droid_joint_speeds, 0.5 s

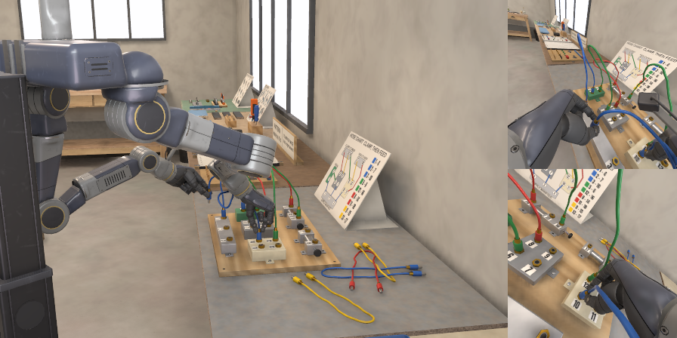R joints 6 66 -99 61 33 -72 104, 595 -35 943, 3 6 -100, 86 -51 0, 0, tips 14 35 125, 16 55 126, 6 44 69, -10 42 60, -21 41 55. L joints 22 0 -29 106 -5 -49 67, 536 134 1033, 49 -54 -68, -74 -67 0, 2, tips 12 -35 124, 16 -59 126, 7 -45 63, -10 -43 55, -22 -42 51. Torso joints 742. Base. Camera -515 -1147 1524, 68 69 -25, 71 -70 -1

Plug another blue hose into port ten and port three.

[0.20, 0.12, -0.03, 0.35, 0.05, -0.17, 0.02, 0.83, 0.002, -0.018, 0.000, -0.001, 0.015, -0.001, 0.000, 0.000, 0.005, 0.000, -0.006, 0.007, -0.001, 0.001, 0.002, 0.00, -0.01, 0.00, 0.02, 0.00, 0.00, 0.00, 1.00, 0.000, 0.000, 0.000, 0.000, 0.000, 0.000, 0.000, 0.000, 0.000, 0.000, 0.000, 0.000, 0.000, 0.000, 0.000, -0.001, 0.000, 0.000, 0.000]
